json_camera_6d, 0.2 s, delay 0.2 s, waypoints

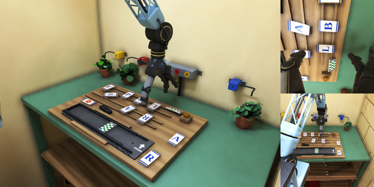R 71 6 927, 0 89 45, 64 -34 69, 138, tips 0 -82 176, 30 124 157, 0 79 178, -30 125 157. Camera 1330, 1 -89 -45
{"arm": {"position": [0.071, 0.006, 0.927], "rotation": [-0.768, -0.292, 0.570, 0.640, -0.343, 0.687], "gripper": 0.138, "thumb": [0.000, -0.082, 0.176], "index": [0.030, 0.124, 0.157], "middle": [0.000, 0.079, 0.178], "ring": [-0.030, 0.125, 0.157]}}

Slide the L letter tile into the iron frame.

{"arm": {"position": [0.072, 0.005, 0.926], "rotation": [-0.801, -0.273, 0.532, 0.598, -0.358, 0.717], "gripper": 0.121, "thumb": [0.000, -0.074, 0.176], "index": [0.030, 0.124, 0.157], "middle": [0.000, 0.069, 0.178], "ring": [-0.030, 0.124, 0.157]}}
